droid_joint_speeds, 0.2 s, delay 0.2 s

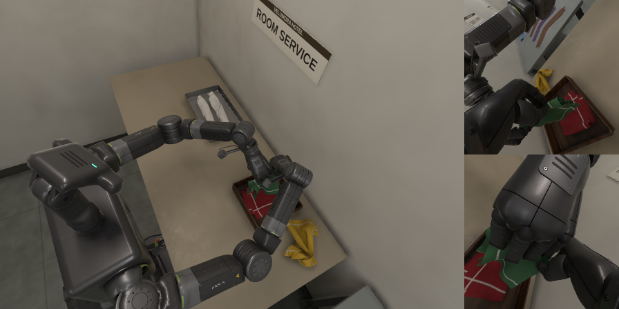R joints 74 13 -41 58 70 -80 -48, 636 -64 1028, 19 0 -98, 25 97 5, 0, tips 16 44 122, 22 59 125, 4 58 125, -13 55 122, -27 56 109. L joints 81 13 -62 74 84 -75 -46, 549 -45 1042, 28 2 -96, 9 99 4, 0, tips 17 -45 122, 22 -59 125, 3 -56 125, -13 -52 122, -27 -55 109. Torso joints 307. Base. Camera 152 -335 1875, 37 43 -82, 83 -55 8

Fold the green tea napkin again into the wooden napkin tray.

[-0.01, 0.01, 0.00, 0.03, 0.00, 0.00, 0.02, 1.00, 0.000, 0.000, 0.000, 0.000, 0.000, 0.000, 0.000, 0.000, 0.000, 0.000, 0.000, 0.000, 0.000, 0.000, 0.000, 0.00, 0.01, 0.00, 0.02, 0.00, 0.00, 0.02, 1.00, 0.000, 0.000, 0.000, 0.000, 0.000, 0.000, 0.000, 0.000, 0.000, 0.000, 0.000, 0.000, 0.000, 0.000, 0.000, 0.000, 0.001, 0.001, 0.00]
